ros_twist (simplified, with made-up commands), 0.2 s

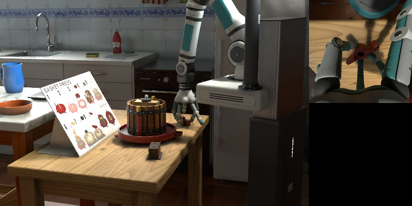R 371 -13 25, 0 0 -100, 56 83 0, 43, tips 0 -30 146, 111 -36 131, 18 24 146, -17 24 147, -113 -37 129. Base. Camera -782 1650 578, 61 -76 -23, -78 -62 -2

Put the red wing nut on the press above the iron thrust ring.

twist: {linear: {x: 0.000, y: 0.000, z: 0.000}, angular: {x: 0.00, y: 0.00, z: 0.00}}
gripper: {position: 0.035}
thumb: {thumb_x: 0.000, thumb_y: 0.012, thumb_z: 0.000}
index: {index_x: 0.000, index_y: 0.000, index_z: 0.000}
middle: {middle_x: -0.011, middle_y: -0.014, middle_z: 0.000}
ring: {ring_x: 0.017, ring_y: -0.018, ring_z: -0.005}
little: {little_x: 0.000, little_y: 0.000, little_z: 0.000}
cmd_vel: {linear: {x: 0.000, y: 0.000}, angular: {z: 0.00}}
